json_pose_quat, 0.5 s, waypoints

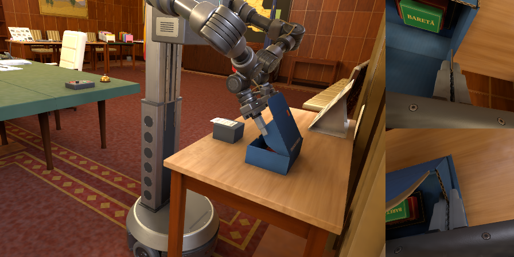R 506 -149 143, 62 2 -79, 0 -100 -2, 2. L 499 72 142, 61 2 -79, -6 100 -2, 2. Base. Camera 772 -1060 469, -51 79 -35, 83 56 7
{"right": {"position": [0.506, -0.149, 0.143], "rotation": [0.010, -0.945, 0.003, -0.327], "gripper": 0.002}, "left": {"position": [0.499, 0.072, 0.142], "rotation": [0.325, -0.030, 0.945, -0.001], "gripper": 0.002}, "base": [0.000, 0.000, 0.000]}

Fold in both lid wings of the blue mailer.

{"right": {"position": [0.503, -0.150, 0.146], "rotation": [0.011, -0.946, -0.002, -0.325], "gripper": 0.042}, "left": {"position": [0.499, 0.072, 0.143], "rotation": [0.325, -0.032, 0.945, -0.002], "gripper": 0.000}}
